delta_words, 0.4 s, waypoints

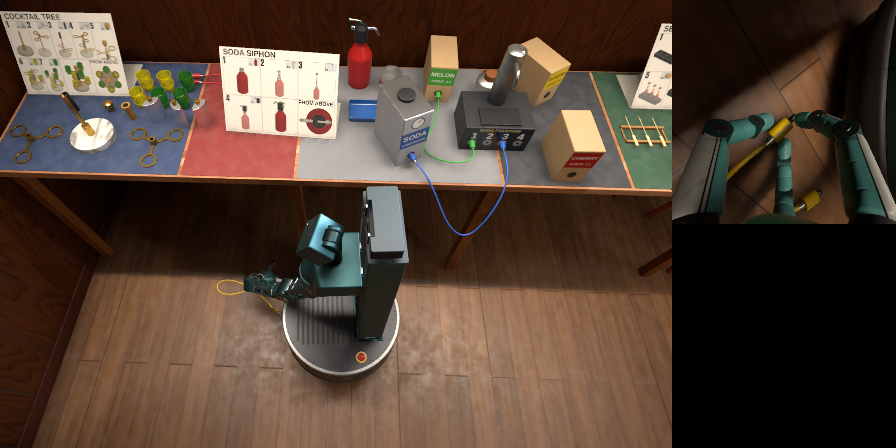R -290 2048 781, 67 74 -1, 35 -33 -88, 30, tips 0 -23 151, 21 12 152, -20 12 152. Base. Camera 2069, -1 87 49, 100 1 0

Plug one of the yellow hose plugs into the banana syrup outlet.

R right 1 down 10 near 5 tipnear 1 close 15t500532481i461478471m540477469 B500500500
